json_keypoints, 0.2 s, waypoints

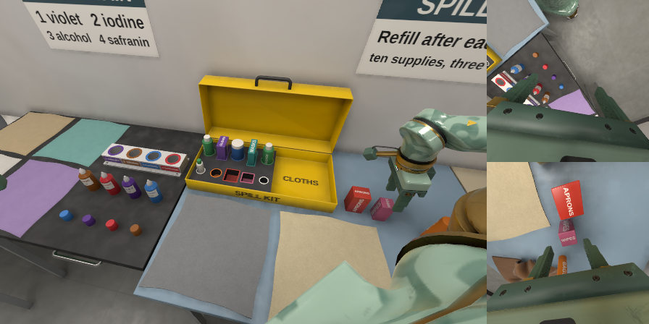R 192 -551 100, -12 -11 -99, 71 -70 -1, 58. L 484 225 319, 0 0 -100, 0 100 0, 110. Base. Head -31 46. Camera 120 -42 568, 59 -36 -72, -52 -85 0
{"right": {"points": [206.6, -537.9, 218.2, 163.9, -524.1, 100.3, 219.4, -578.5, 99.4]}, "left": {"points": [484.3, 225.5, 439.2, 484.2, 290.4, 319.2, 484.3, 160.4, 319.2]}, "base": [0.0, 0.0, 0.000], "head": [-0.549, 0.800]}

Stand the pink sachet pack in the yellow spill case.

{"right": {"points": [205.7, -538.2, 215.4, 163.1, -524.6, 97.4, 218.8, -579.0, 96.7]}, "left": {"points": [484.6, 225.6, 439.0, 484.5, 290.5, 319.0, 484.6, 160.5, 319.0]}}
